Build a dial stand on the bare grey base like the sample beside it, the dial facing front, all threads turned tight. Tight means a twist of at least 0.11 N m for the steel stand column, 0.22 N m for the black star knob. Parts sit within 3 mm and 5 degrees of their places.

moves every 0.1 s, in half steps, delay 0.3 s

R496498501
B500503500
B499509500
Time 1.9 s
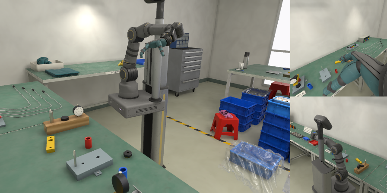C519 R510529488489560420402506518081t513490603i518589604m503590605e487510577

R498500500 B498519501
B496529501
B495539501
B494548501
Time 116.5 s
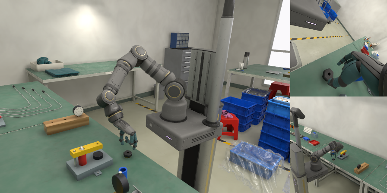C519 R487619438500600500584500445031t513510605i513570606m506537562e491535512

R500512500m500500501
hold
hold
hold
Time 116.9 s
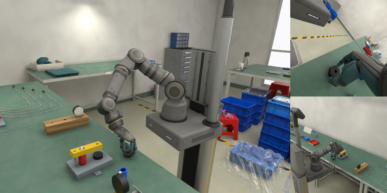C519 R487627438501600501583500445026t513513604i513566605m505537562e489538511

Rt500503500i500497500
R500500502t500506500i500495500
Ri500495500
Rt500505500i500495500
Rt500499500i500495500
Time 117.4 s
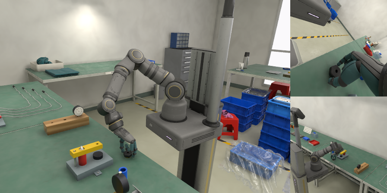C519 R487627438500600501583500445027t513512604i513567605m505537562e488539511

Rt500504499
Rt501509498i501491498m500500498
Rt501515497i501488497m500500497
R498496500
R496474499t501515497i502487497m500500497
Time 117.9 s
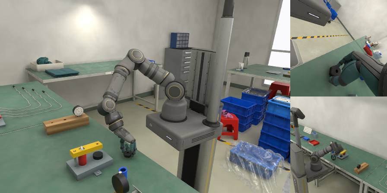C519 R488627438500600501583500445022t513515604i513562606m505537562e488539511

R488446496500504500500i502487497
R471420490500516500500m500500497
R452404484500528500500
R429400475500538500500
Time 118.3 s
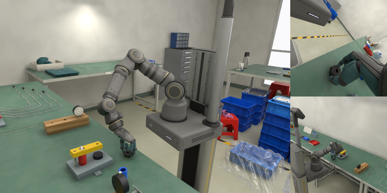C519 R487627438500600501583500445020t513517604i513561605m505537559e489538511

R416404465498544500500m500500498
R407418456498546500500
R406432450498548500500
R402446443500546500500m500501498
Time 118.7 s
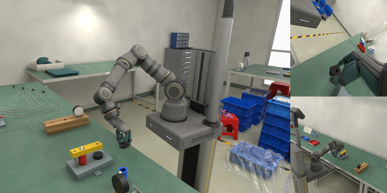C519 R481614436500600501576500436020t513517604i513561605m505537556e493533512

R399456439500546502500
R399464437500544502500
R405470438500542502500
R418482445500536502500
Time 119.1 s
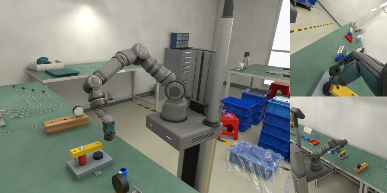C519 R467602429501600500558500419020t513517604i513561605m505537554e493532509

R433494453500530502500
R453514470500520502500
R474528485
R489526495
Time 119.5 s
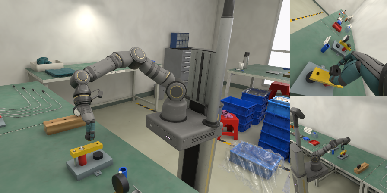C519 R452597419500600500538500408020t513517604i513561605m505538553e490536500

hold
hold
hold
hold
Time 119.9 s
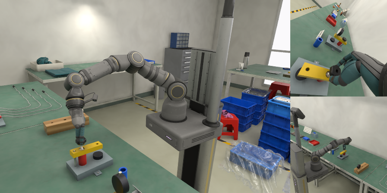C519 R446600415500600500530500405020t513517604i513561605m505538553e488540496

hold
R500502502
R502506502
R502508502
R500510500
R500512500
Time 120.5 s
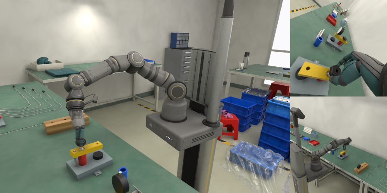C519 R446601415500600500530500405020t513517604i513561605m505538553e488540496

R500514500
R500512500
R500510502
hold
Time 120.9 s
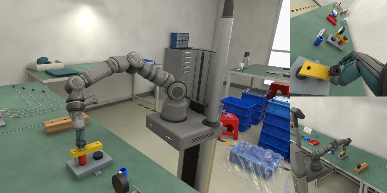C519 R446602415500600500530500405020t513517604i513561605m505538553e488541496

hold
R500502500
hold
hold
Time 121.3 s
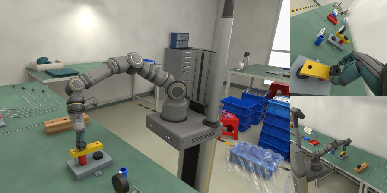C519 R446604415500600500530500405020t513517604i513561605m505538553e487541496

R500500500500512500500t501516497i501486497
R498498500498526498500i501485497
R498498500498550500500t501517496
R498500498498574500500
R498500498500600500500
R500502500502618500500
R498502500500624500500
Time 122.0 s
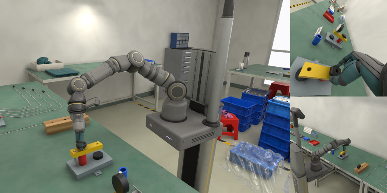C519 R446604415500600500520500402020t513517604i513561605m505538553e489539497

R498502502500622500500
R498502504498618502500
R498500504500616502500
R498500502500616502500i502484496
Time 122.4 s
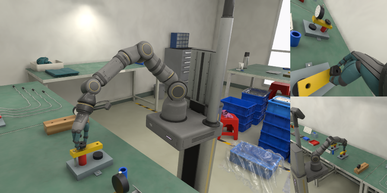C519 R446604415500600501464501407020t512517604i512561605m505538553e500526494

R496500501500624502500
R496498503502632502500
R496498503502640502500
R498498504504642502500
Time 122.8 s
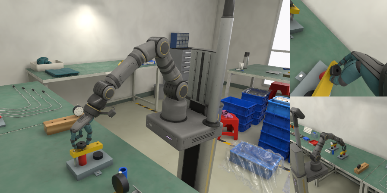C519 R446604415501600500416501446020t512518604i512562605m505538553e517520478

R498498504504644502500
R499500504504640502500
R502500502504628502500
R502500502502610500500
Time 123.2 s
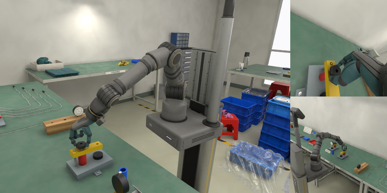C519 R446604415501600499401501515020t513517604i513561605m505538553e527527462

R504500502502574500500
hold
R504500502502516498500
Rt501513498i501490498m500500499
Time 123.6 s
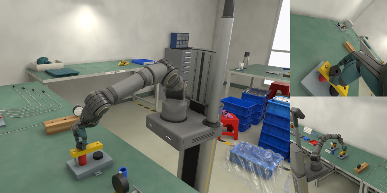C519 R445604415499600500435500576020t512516604i513560605m505538553e521544452

Rt501514497i502489497
Rt501516497i502487497
Rt501517496i502485496
R502500502500498500500t500509499i500492499
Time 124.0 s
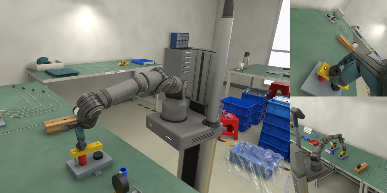C519 R446604415499600500449499586021t513516604i513561605m505538553e516550451

R500500502500494500500t500499500i499500500
R500500502500486500500i500501500
R500500502500476500500t500498500i500501500
R500500502500454500500t499498500i500502500
R500498502500428500500t499497500i500503500
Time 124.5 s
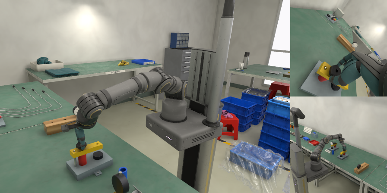C519 R446604415499600500449499586021t513516604i513562605m505538552e516550451

R500498502500400500500t500496500i500505500m500499504
R500498502500378500500t500497500m500499505e545394562
R500500500500366500500t500498500m500500505
R502500498500358500500m500500505
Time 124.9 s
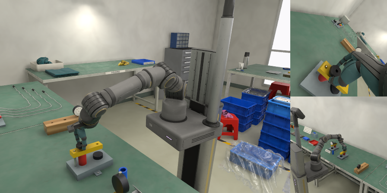C519 R446604415499600500433499574025t513513604i513564605m505538552e521543452

R502502498500360500500i500501500m500500505
R502500500498364500500
R500500500498372500500
R498496500498378500500
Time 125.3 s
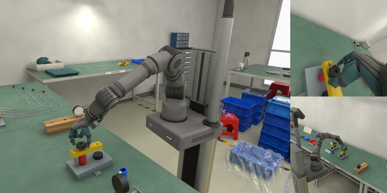C519 R446604415500600500401500516030t513510604i513568605m505537558e527527462

R498496500498382502500m500500501
R498494500498378500500
R496492499496372499500
R494488499494364497500
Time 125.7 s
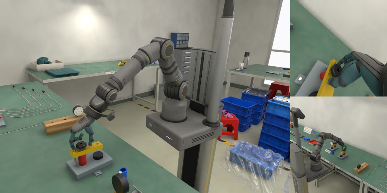C519 R446605415501600501415501447030t513510604i513569605m505537562e518520477

R494488501494360497500
R494490503494368497500
R496494503494382497500
R495498505496414498500
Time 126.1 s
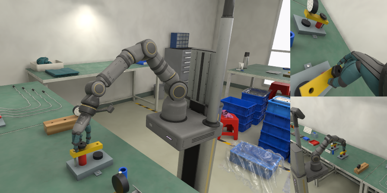C519 R447605415499600503467502406030t513510604i513569605m505537563e500526494

R499500504
hold
R502500502500494498500
hold
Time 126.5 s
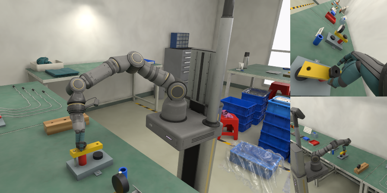C519 R446604415499600500532500405030t513510604i513569605m505537563e487542495

hold
hold
R498500500500504500500t500504500i500496500
R498498500500508500500t500505500i500495500
